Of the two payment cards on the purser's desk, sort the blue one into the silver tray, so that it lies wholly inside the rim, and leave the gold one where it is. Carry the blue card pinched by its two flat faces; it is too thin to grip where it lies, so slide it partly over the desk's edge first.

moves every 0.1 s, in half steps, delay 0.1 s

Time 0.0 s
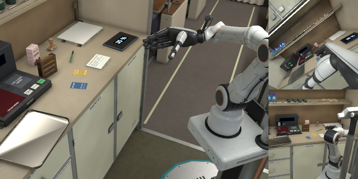C537 R538669555428532439435499576137t521485675i530648677m506649678r482650673l460647646e628623475

hold
Ri499500500m500498500
Ri497500500m500473498r500485502l500497502
Ri494500500m501437479r501441491l502469509
Ri493500499m502424446r502417458l509424494
Rm503447440r503432425l510415454
Rm502479459r502471436l506448436
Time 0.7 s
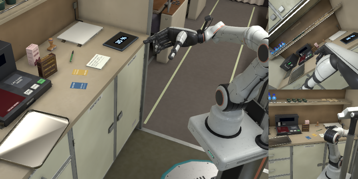C537 R538669555428532439435499576103t521484675i523645677m507572638r484571645l467585649e628623475

Rr501495468l501487452
Rm500499491r501500492l500501483
Ri500501500m500500493r501500497l501502492
R488500501493496497500t500506501i500496500
R473500505485488491500t500511501i500490500r500500499
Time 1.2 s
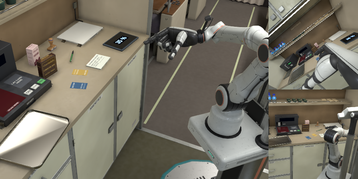C537 R538669555428532438435500576097t521485675i522643678m509562606r486557594l470555587e628623475

R453502511474482479500t500514501i500488500
R431506514468476470500t500513500i500489500
R415508516467476462500t500513500i500488500
R406510516469480457500t500513500i500489500
R401512513474486452500t500513500i500489500
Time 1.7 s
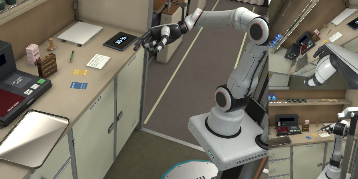C537 R523670557451528418426536557066t522506677i522623678m509562605r486557594l470556585e626614500

R396516511480494449500t500511500i500496500
R394522510488502446500t500509500i500495500
R396524509493508448500t500503500i500496500
R399526508501514452500t500498500i500499500
R402530507504520453500t500506499i500493499m500500498r500500498l500500498
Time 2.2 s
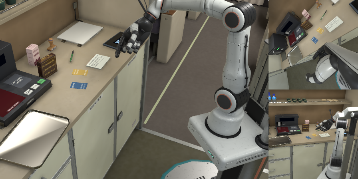C537 R496676560468535412453575547047t522519677i522614678m509562605r486557594l470556585e608615526

R404534506510528456500t499502500i499498500m500500501r499500500l500500499
R407538505514532460500t500506500i500494500m500500499r500500499
R411540502517536464500t500498500i500502500m500500501r500500501l500500501
R411546501520540467500i500502500
R416550500522544473500
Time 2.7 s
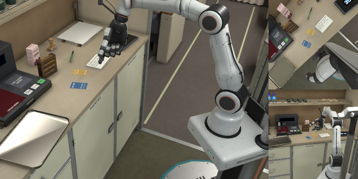C537 R470688563464557426499579561043t522522676i522610678m509562605r486557593l469556584e588622534

R419554499524546476500
R423558499529548480500
R425562496532550484500
R430566494533550491500
R436570495535548496500
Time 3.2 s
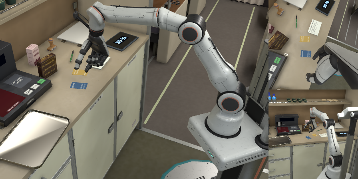C537 R447705565453579461543559569045t521520676i521612678m509562605r486557594l469556585e567632531

R449564496531542499500
R464548496523532502500
R481526498516520503500
R494508499
hold
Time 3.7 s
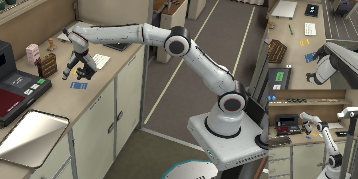C537 R436719565447584494563544564045t521520676i521612678m509562605r486557594l469556585e554643525

hold
hold
hold
R504498500
R507496499
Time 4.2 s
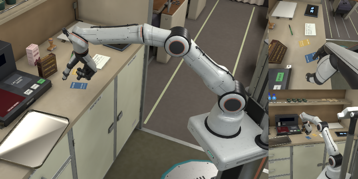C537 R436719566446584494563544564045t521520676i521612678m509562605r486557594l469556585e554644525

hold
hold
hold
R496514509
R492532518
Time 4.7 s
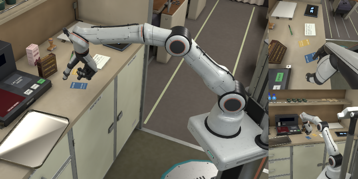C537 R436719566446584494563544564045t521520676i521612678m509562605r486557594l469556585e554643525

R487548523
R488548521
R493542514
R502532505
R520514494
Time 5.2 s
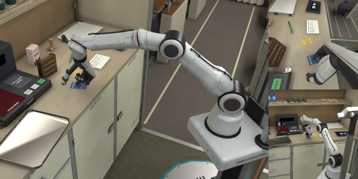C537 R433731571447584494563544564045t521520676i522610678m509562605r486557594l469556585e549649527

R536508484
R549506476i499507501
R556504475i499508501
R558504474i498510501
R558504474i498510500
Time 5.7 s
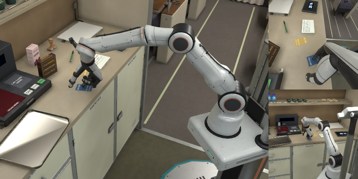C537 R443732567446584495562544565043t522521676i522607678m509562605r486557594l469556585e557640525

R558506474i498511500
R558506476i498511500
R551506480i498512500
R543506483
R527508489i498511500
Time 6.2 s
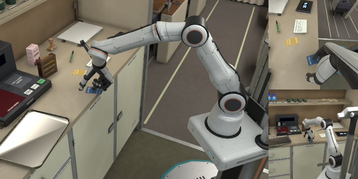C537 R456731561446584495562544565045t521521676i522610678m509562605r486557594l469556585e568630522

hold
Ri498510501
Ri498510501
R504506497t500504501i499503501
R507486499496502505500t500510500i500494500
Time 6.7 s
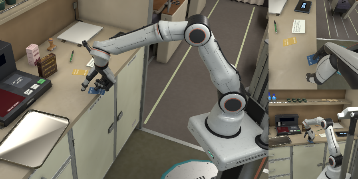C537 R458731561446584495563544565045t521521676i521612678m509562605r486557594l469556585e570629521

R514466498491502509500t500513500i500488500
R528462497486502520500t500512500i501487500
R543474498483502527500t500510500i500487500
R553488496478502529500t500509500i500489500
R553492496476500528500t500504499i500492498m500500499r500500499l501500499
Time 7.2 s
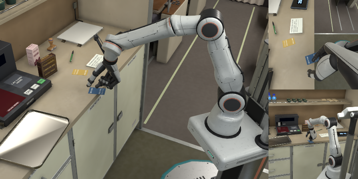C537 R464725559434574488555560558021t521538677i522597678m509562605r486557594l469556585e582622522

R552496498476500528500t500499500i500497500m500500501r500501500l501500500
R551498500474500528500t500498500m500500501
R548498501474498523500t501509498i501491498m500500498r500500498l500500499
R546502501473496520500t500501501i500498500m500501500r500500501l500499500
R539516503473494520500t500502500i500496499r500500501l500499500
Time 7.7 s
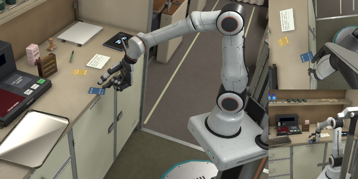C537 R476723558418550473537583541009t522544675i522587677m509562604r486557593l470556584e600616521

R531534505473494520500t499496501i499504501m500500501l500500501
R521552508472494518500t499500500
R514570509473492516500
R499570513473492516500t500501500
R483556518475494515500
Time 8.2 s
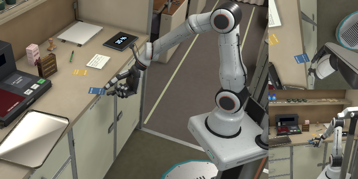C537 R481735559413527458520596519013t521542676i522589678m509562605r486557594l469555585e597617529

R469538523482494511500
R464518521488496507500i500501500m499500500
R472504513492498503500
hold
hold
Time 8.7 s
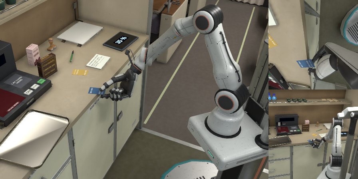C537 R474741564414514452512599507013t521542676i522590678m508562606r486557594l469555585e584626542

Ri500501500
hold
hold
Ri500501500m499500500
R499498497
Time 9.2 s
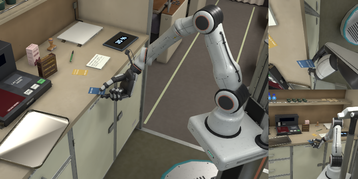C537 R474741564413514452512599507013t521542676i523590678m508562606r486557594l469555585e584626542

hold
Ri500501500m499499500
hold
Ri501501500m498499500
Rt500502500m499500499
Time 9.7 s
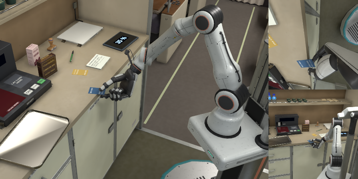C537 R473741564413514452512599507012t521542676i523589677m507562606r486557594l469555585e584626542

Rt500505500i501499501
Rm499500499
Rt500504500i501498500
Rt500504500i501495500
Rt500504500m499500500
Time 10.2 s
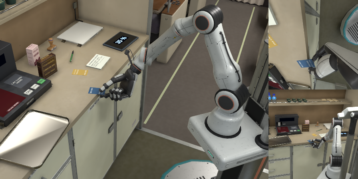C537 R473741564414514452512599507006t521548676i526588678m506562605r486557594l469555585e584626542

Rt500504500i501496500
Rt500504500i501495500
Rt500504500
Rt500504500i501496500
Rt500504500i501495500
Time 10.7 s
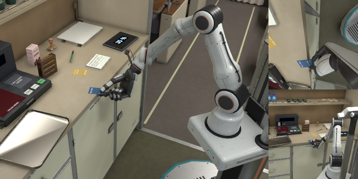C537 R473741564413514452512599507000t522554676i527580679m505562605r486557594l469555585e584626542

Rt500504500i500496500
Rt500504500i499495500m501500500
R501498498t500502499i498498498r500500499
R501492498t500504498i498495497m502500496r500500496l501501497
R501472498i499496498l501501496
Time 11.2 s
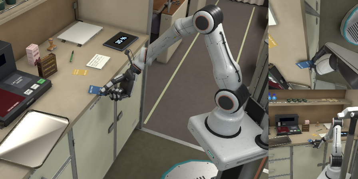C537 R473741564413514452512599507000t521558676i526576678m506562605r486557594l469555585e584626542

R498448499t501504499m502500495r500500496
R480434495i500495499m501500496r500500496l500501496
R458432491m501500496r500500496
R448450489m501500496r500501496l500501497
R453472491i500496499m501501496l500501497
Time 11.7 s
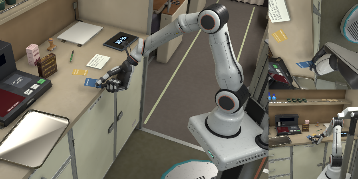C537 R467727562413514452513599507000t521558676i525575678m508562597r486557587l470557578e588623537

R472488494
Rt501505499i499496499r499501498
hold
R503498499
R500498496
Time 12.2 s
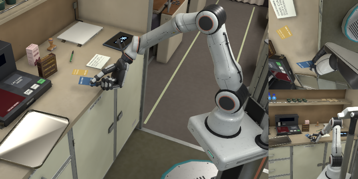C537 R462724562414514452513599507000t520558677i523576678m509563594r486559584l469558576e585623537

R487496481505498498500
R469496461513498495500t501504498i501495498
R452494442519496491500
R442494426522496490500
R438492416523494489500
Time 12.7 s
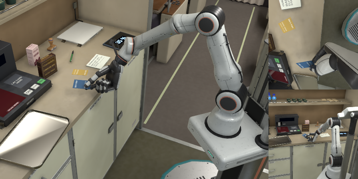C537 R454724552416523451516597517000t520557676i524575678m509563594r486559584l469558576e584623533

R441492413524494487500t500505499
R444492412526494488500
R448494409525492490500
R450494408523492489500
R452492409523492489500
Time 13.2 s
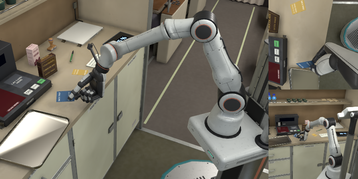C537 R439724528423543453525588540000t519558676i524575678m509563594r486559584l469558576e576625523

R453494407523492489500
R451494406523490489500
R450496408523488489500
R449496410521488488500
R450496408521488488500
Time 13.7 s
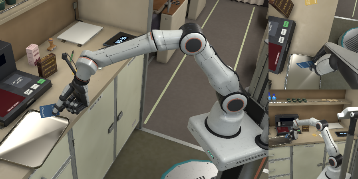C537 R426724504433561458530574561000t519558676i524575678m509563594r486559584l469558576e564633512

R451498411520488490500
R458504425519488491500
R464510439517488492500
R469514452512490493500
R481522469509494495500
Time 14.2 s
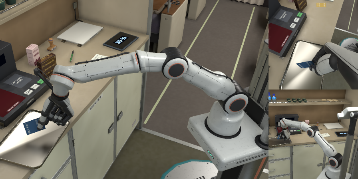C537 R415726483445575465530558576000t519558676i524575678m509563594r486559584l469558576e547653499

R492524485
R497514496
R499502502499498502500
hold
hold
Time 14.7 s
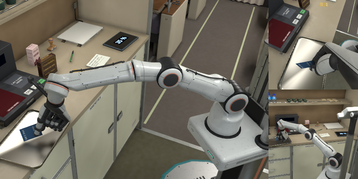C537 R413730480446577466529555578000t519558676i524575678m509563594r486559583l469558576e542662495

hold
hold
R503498504
R504498506
hold
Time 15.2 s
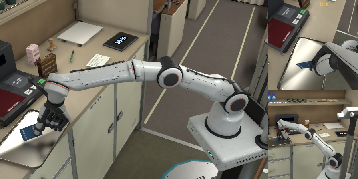C537 R413730481446577466529555578000t519558676i524575678m509563594r486559583l469558576e543661496

hold
hold
Rt500503499i500498499
Rt500501500i500499500
Rt500499500i500501500
